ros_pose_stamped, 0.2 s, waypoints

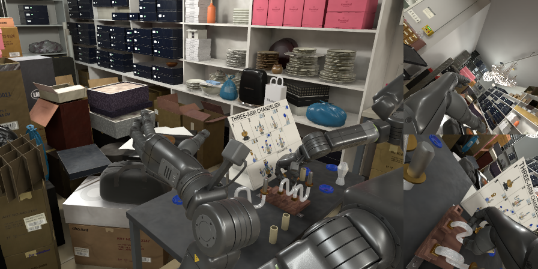R 521 -155 89, 7 -28 -96, 97 24 0, 24, tips 15 27 125, 24 67 125, 6 67 125, -10 40 66, -22 39 60. L 296 411 474, 82 -55 16, -50 -83 -27, 96, tips 15 12 123, 21 -106 124, 4 -106 125, -13 -107 122, -28 -104 102. Base. Camera -192 635 666, 81 -47 -36, -50 -87 1
right_pose: {position: {x: 0.5209, y: -0.1551, z: 0.0895}, orientation: {x: 0.609, y: 0.780, z: -0.088, w: 0.113}}
right_gripper: {position: 0.0244}
right_thumb: {thumb_x: 0.0151, thumb_y: 0.0275, thumb_z: 0.1245}
right_index: {index_x: 0.0238, index_y: 0.0667, index_z: 0.1252}
right_middle: {middle_x: 0.0062, middle_y: 0.0671, middle_z: 0.1250}
right_ring: {ring_x: -0.0100, ring_y: 0.0402, ring_z: 0.0659}
right_little: {little_x: -0.0216, little_y: 0.0388, little_z: 0.0597}
left_pose: {position: {x: 0.2955, y: 0.4113, z: 0.4739}, orientation: {x: 0.590, y: -0.270, z: 0.752, w: 0.119}}
left_gripper: {position: 0.0960}
left_thumb: {thumb_x: 0.0150, thumb_y: 0.0120, thumb_z: 0.1231}
left_index: {index_x: 0.0211, index_y: -0.1056, index_z: 0.1242}
left_middle: {middle_x: 0.0039, middle_y: -0.1062, middle_z: 0.1253}
left_ring: {ring_x: -0.0126, ring_y: -0.1069, ring_z: 0.1215}
left_little: {little_x: -0.0281, little_y: -0.1044, little_z: 0.1022}
base: {forward: 0.0000, left: 0.0000, turn_left: 0.000}

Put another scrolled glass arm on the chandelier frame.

right_pose: {position: {x: 0.5215, y: -0.1566, z: 0.0837}, orientation: {x: 0.610, y: 0.780, z: -0.088, w: 0.112}}
right_gripper: {position: 0.0162}
right_thumb: {thumb_x: 0.0150, thumb_y: 0.0326, thumb_z: 0.1245}
right_index: {index_x: 0.0238, index_y: 0.0626, index_z: 0.1252}
right_middle: {middle_x: 0.0063, middle_y: 0.0625, middle_z: 0.1250}
right_ring: {ring_x: -0.0100, ring_y: 0.0402, ring_z: 0.0660}
right_little: {little_x: -0.0214, little_y: 0.0387, little_z: 0.0597}
left_pose: {position: {x: 0.2955, y: 0.4114, z: 0.4738}, orientation: {x: 0.590, y: -0.270, z: 0.752, w: 0.118}}
